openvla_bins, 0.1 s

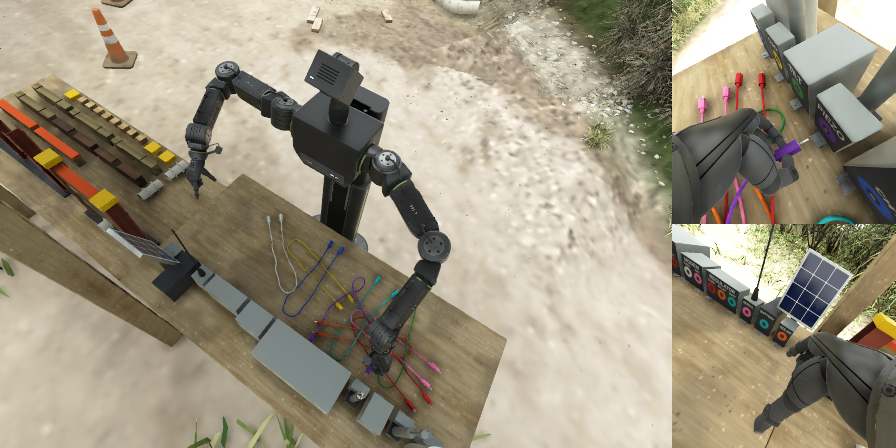R -497 -137 1222, 14 62 77, -47 73 -50, 61, tips 13 -11 103, 13 89 104, 5 37 63, -8 34 56, -18 32 50. L 110 477 1064, -54 49 69, -74 -66 -12, 3, tips 15 -27 90, 15 -48 91, 6 -38 53, -8 -35 47, -18 -35 43. Base. Camera 1182, 9 -52 -85

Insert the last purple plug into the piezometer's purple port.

128 128 128 128 128 128 191 128 128 128 128 128 128 128 128 128 128 128 128 128 128 128 128 129 128 128 128 128 0 128 128 128 128 128 128 128 128 128 128 128 128 128 128 128 128 128 128
